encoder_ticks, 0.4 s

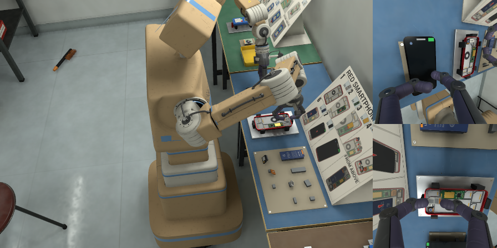R joints 119 -1 -120 83 -63 29 -5, 423 -87 54, -2 0 -100, -100 2 2, 20, tips 0 -19 130, 0 17 130. L joints 112 36 -108 116 -49 14 -95, 371 106 72, 0 -47 -88, 0 -88 47, 0, tips 0 0 146, 0 -11 109. Torso joints 375. Base. Camera 24 -1007 1201, -1 64 -77, 99 -9 -9
3406,2039,681,2998,1335,2383,1994,20,0,-19,130,0,17,130,3325,2458,825,3367,1489,2210,967,0,0,0,146,0,-11,109,375,0,0,2048

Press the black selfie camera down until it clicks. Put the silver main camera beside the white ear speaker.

3387,2033,675,2991,1346,2363,1993,5,0,-14,127,0,9,127,3325,2458,825,3367,1489,2210,967,0,0,0,146,0,-12,109,375,0,0,2048
